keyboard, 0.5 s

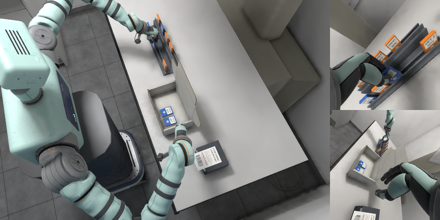R 58 965 274, 14 99 5, 1 -5 100, 26, tips 13 20 104, 18 59 106, 4 59 105. L -68 1129 850, 0 100 0, -94 0 -35, 4, tips 13 -31 104, 17 -47 105, 3 -48 105. Base. Camera 1217, -1 93 37, 100 1 0

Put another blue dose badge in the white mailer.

L> a4 r39 s92 k1 j4 x4
